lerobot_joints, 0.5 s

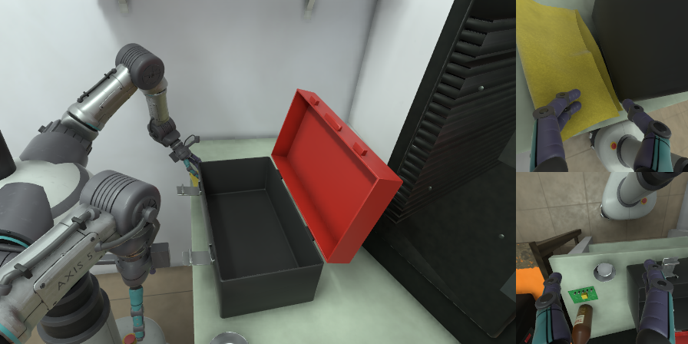R joints 161 62 50 127 -52 -95 -35, 220 -219 221, 0 0 -100, 0 100 0, 83, tips 0 -50 96, 8 49 97, -8 49 97. L joints 135 24 -39 118 93 -57 -48, 312 313 51, 60 -39 -70, -28 -92 28, 44, tips 0 28 96, 8 -28 97, -8 -27 97. Torso joints 173. Camera 300 -511 634, 18 80 -57, 98 -18 6
{"right_j1.pos": 161.3, "right_j2.pos": 62.2, "right_j3.pos": 50.2, "right_j4.pos": 126.6, "right_j5.pos": -51.9, "right_j6.pos": -95.0, "right_j7.pos": -35.1, "right_grip.pos": 100, "right_thumb_x.pos": 0.0, "right_thumb_y.pos": -49.9, "right_thumb_z.pos": 96.1, "right_index_x.pos": 7.6, "right_index_y.pos": 49.1, "right_index_z.pos": 96.8, "right_middle_x.pos": -7.6, "right_middle_y.pos": 49.1, "right_middle_z.pos": 96.8, "left_j1.pos": 134.7, "left_j2.pos": 23.5, "left_j3.pos": -38.7, "left_j4.pos": 118.4, "left_j5.pos": 93.3, "left_j6.pos": -56.7, "left_j7.pos": -47.8, "left_grip.pos": 53, "left_thumb_x.pos": 0.0, "left_thumb_y.pos": 27.7, "left_thumb_z.pos": 95.8, "left_index_x.pos": 7.6, "left_index_y.pos": -27.9, "left_index_z.pos": 96.8, "left_middle_x.pos": -7.6, "left_middle_y.pos": -27.2, "left_middle_z.pos": 97.1, "t1.pos": 173.0}

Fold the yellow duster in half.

{"right_j1.pos": 161.3, "right_j2.pos": 62.2, "right_j3.pos": 50.2, "right_j4.pos": 126.6, "right_j5.pos": -51.8, "right_j6.pos": -95.1, "right_j7.pos": -35.1, "right_grip.pos": 100, "right_thumb_x.pos": 0.0, "right_thumb_y.pos": -49.8, "right_thumb_z.pos": 96.1, "right_index_x.pos": 7.6, "right_index_y.pos": 49.0, "right_index_z.pos": 96.9, "right_middle_x.pos": -7.6, "right_middle_y.pos": 49.0, "right_middle_z.pos": 96.9, "left_j1.pos": 135.0, "left_j2.pos": 8.1, "left_j3.pos": -36.2, "left_j4.pos": 120.6, "left_j5.pos": 106.1, "left_j6.pos": -40.8, "left_j7.pos": -37.2, "left_grip.pos": 53, "left_thumb_x.pos": 0.0, "left_thumb_y.pos": 27.6, "left_thumb_z.pos": 95.7, "left_index_x.pos": 7.6, "left_index_y.pos": -27.1, "left_index_z.pos": 96.7, "left_middle_x.pos": -7.6, "left_middle_y.pos": -27.1, "left_middle_z.pos": 97.1, "t1.pos": 172.8}
